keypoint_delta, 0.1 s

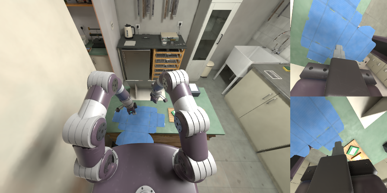R 91 717 504, 5 99 12, 53 -13 84, 0. L -87 723 397, 20 98 0, 24 -5 -97, 0. Base. Head 0 52. Camera 1791, 0 79 62, 100 0 0

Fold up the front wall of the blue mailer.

R474536530500500509492498512 L486548515503500496514498497
